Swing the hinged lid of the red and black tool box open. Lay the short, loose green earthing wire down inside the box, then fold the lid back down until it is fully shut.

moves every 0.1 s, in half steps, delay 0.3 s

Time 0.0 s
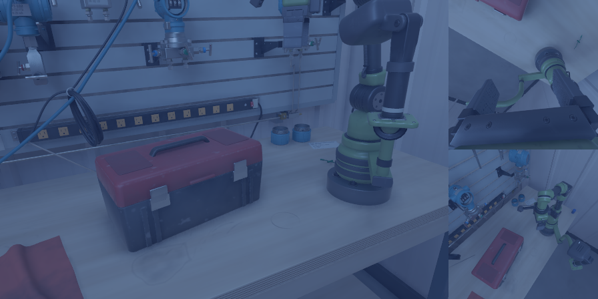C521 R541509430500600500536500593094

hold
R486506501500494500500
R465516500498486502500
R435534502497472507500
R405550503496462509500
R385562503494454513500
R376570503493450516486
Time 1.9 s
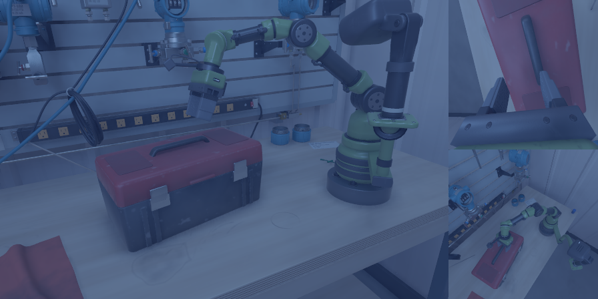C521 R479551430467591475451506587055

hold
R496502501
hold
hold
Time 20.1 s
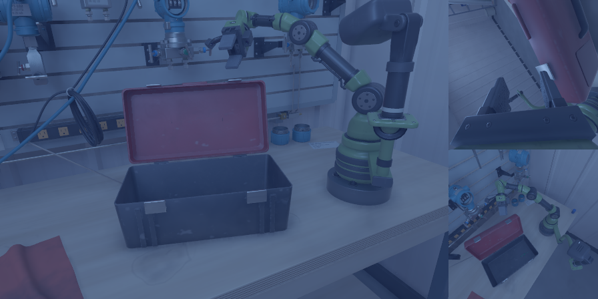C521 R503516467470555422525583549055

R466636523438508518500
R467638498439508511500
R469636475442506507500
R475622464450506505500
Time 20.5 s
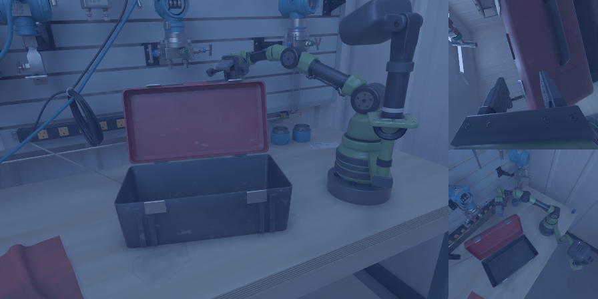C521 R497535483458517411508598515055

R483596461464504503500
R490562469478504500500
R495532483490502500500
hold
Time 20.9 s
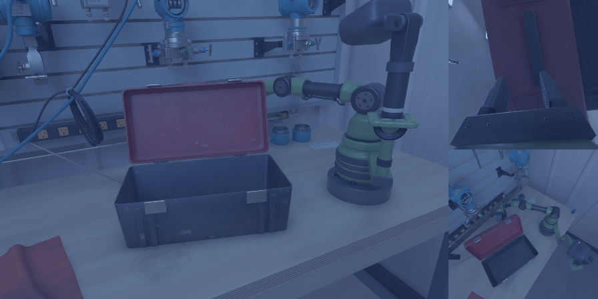C521 R492557479454485412504598481055

hold
hold
R490492477504500499500
R480486457506500501500
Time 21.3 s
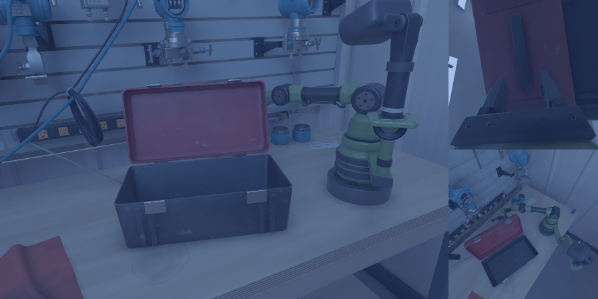C521 R491563476453479414503597474055

R476482449506500501500
R480486457506500501460
R487490474504500499460
R494496489502500500460
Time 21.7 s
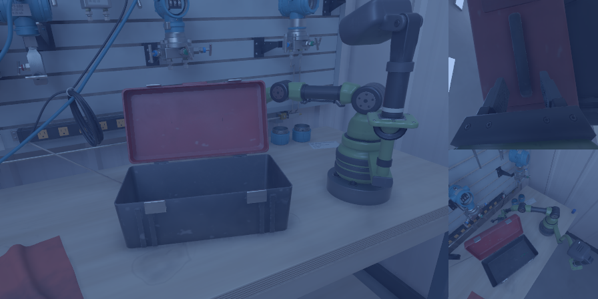C521 R489562471453481414503597476055

R497500496502500500467
hold
hold
R500496498
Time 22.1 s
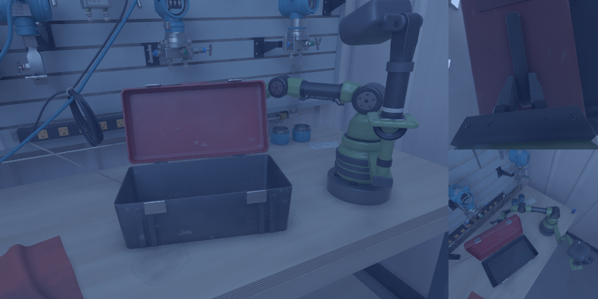C521 R487560467453482413503598479022

R501492494509500502500
R501484486517498503500
R503476471531494504500
R505468458544490506500
R507468448552486507500
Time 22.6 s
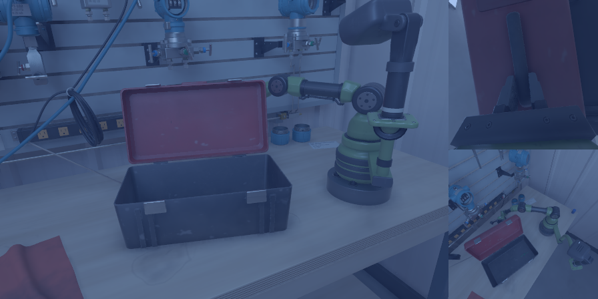C521 R487560467453485413503598482022

R508470444554486506500
R509476441556486506500
R509482441556486504500
R509488439557486502500
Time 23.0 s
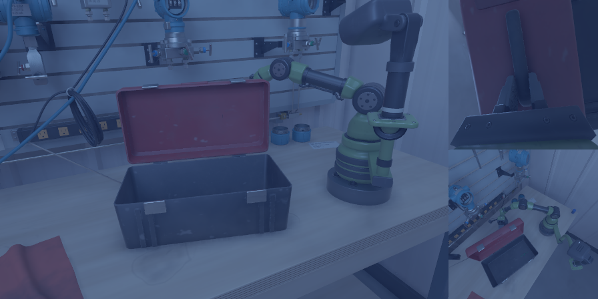C521 R488555459458507410499600508022

R511492439557486502500
R511498439557488500500
R511502439555488498500
R509508441555490498500
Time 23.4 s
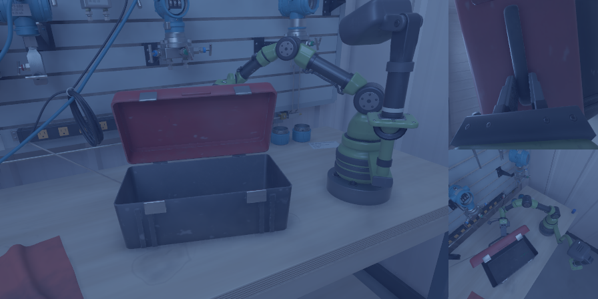C521 R489551449463536414495591541022

R509514441556490496500
R510520443556490496500
R510524443556492494500
R511530447556496496500
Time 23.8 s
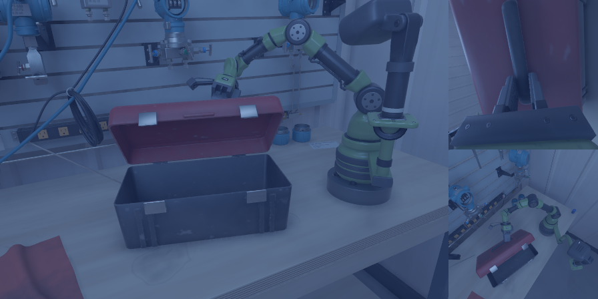C521 R491552440467560427491575565022

R509534450555498500500
R510538453555500502500
R508538456554500504500
R505536462547500503500
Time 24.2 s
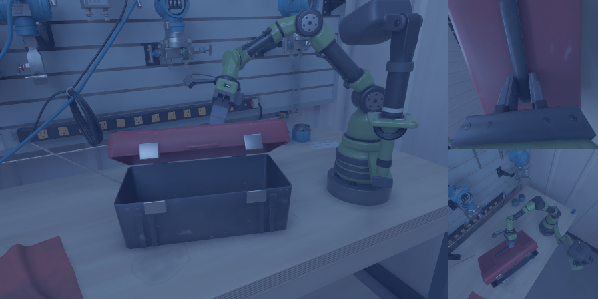C521 R492556429470584454488544589022

R504532469539500503500
R504526475531500502500
R503522481525498504500
R501520484521498502500
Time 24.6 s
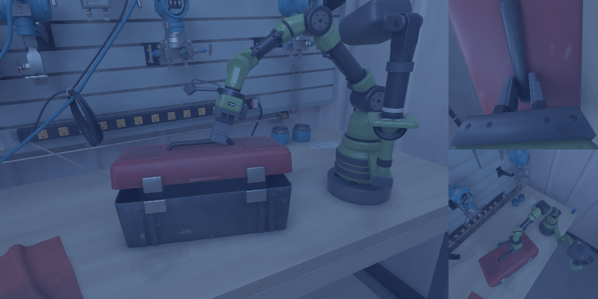C521 R493563422467593483488513598022

R502520487518498501500
R502520491
hold
hold
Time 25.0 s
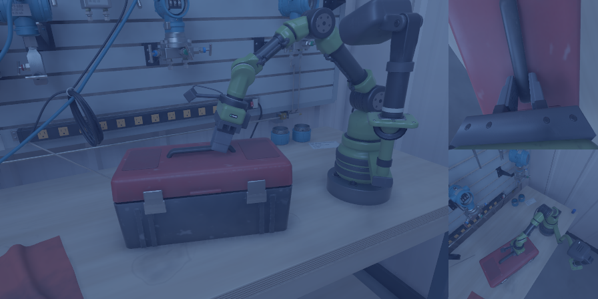C521 R494566419466594496488499599022

R503514495502500500500
hold
hold
R502514498
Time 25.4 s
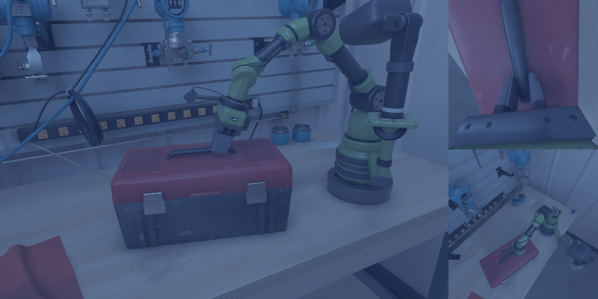C521 R493566418465594501487494599022

hold
R498512502497496496500
R489510508493492497500
R479508520493482495500
R467506532495474497500
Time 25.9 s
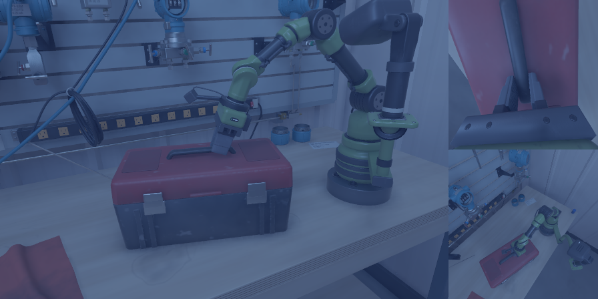C521 R494566418464593502488494599022

R461504540500466500500
R461502542502464502500
R463502543502464502500
R461502544502466502500
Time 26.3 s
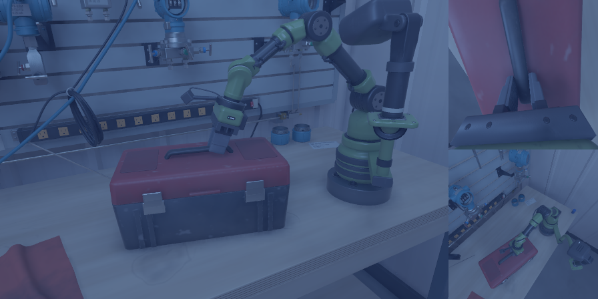C521 R491567420466594496481498598022

R461502544502466502500
R461502544500466502500
R465502539500466502500
R470502534500474502500
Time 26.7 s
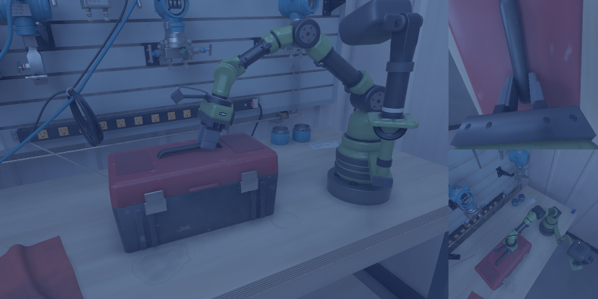C521 R485567427468594489464498593022

R478502524501482504500
R484502515503486504500
hold
hold
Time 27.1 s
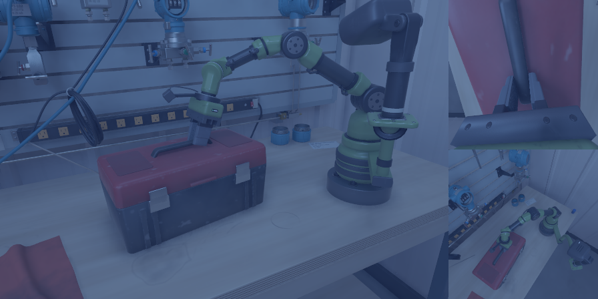C521 R479567434471594483446499584022

hold
hold
R500500500500498500500
R500500500500500500510
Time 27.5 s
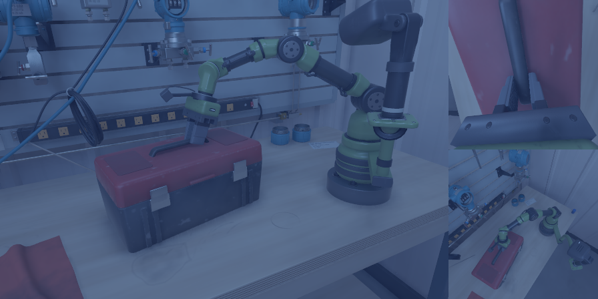C521 R477567436471594482443498582022

R500500500500500500508
hold
hold
R502496500
R502472500
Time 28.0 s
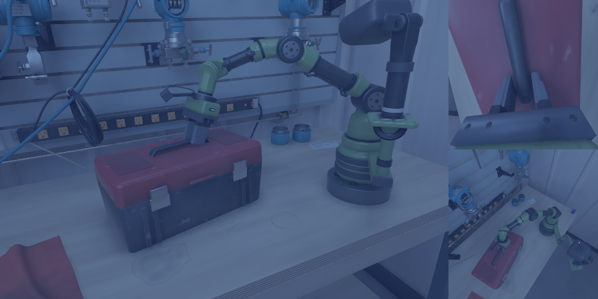C521 R477567436471594482443498582030

R506444501500500500520
R514414501
R527396501500500500540
R535396502500500500540
R539408503500500500524
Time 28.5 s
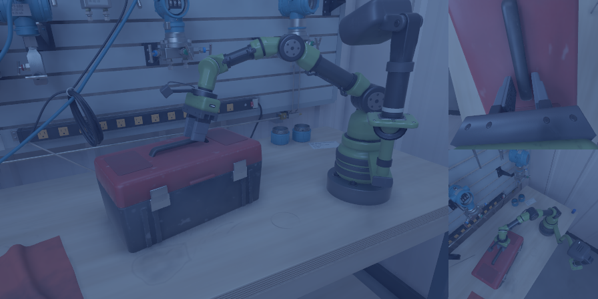C521 R477563436471594482443498582037

R529440503
R516470501
hold
hold
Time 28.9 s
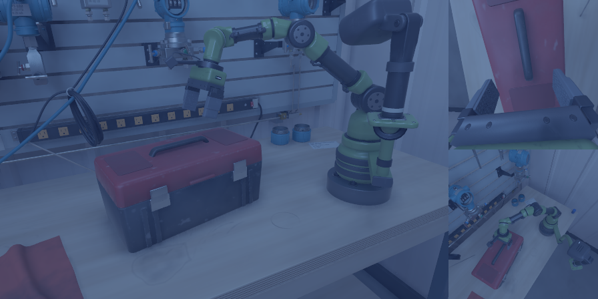C521 R482546436471594482443498582094

hold
hold
hold
hold
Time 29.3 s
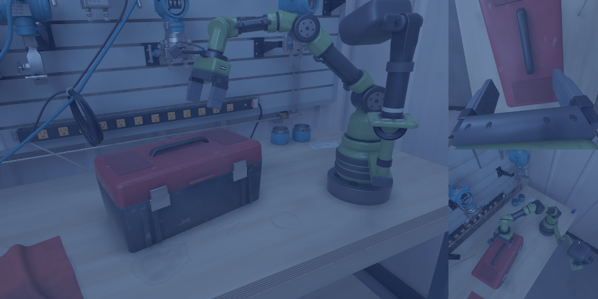C521 R484542437471594482443498582094

hold
hold
hold
hold
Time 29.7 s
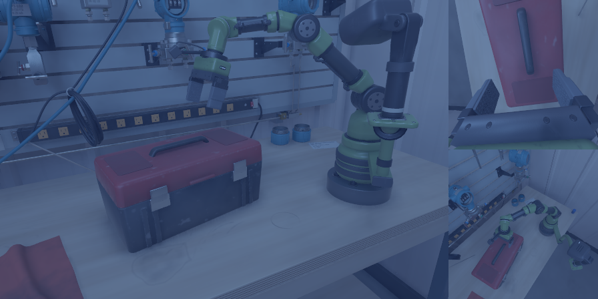C521 R484542437471594482443498582094

hold
hold
hold
hold
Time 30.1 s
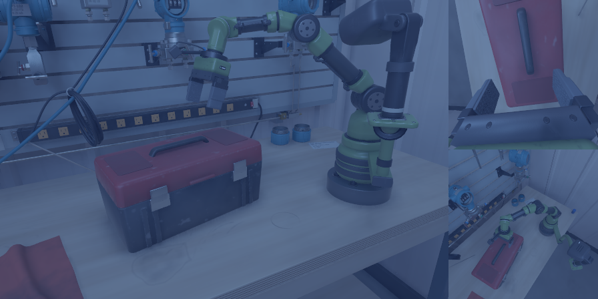C521 R484542437471594482443498582094

done
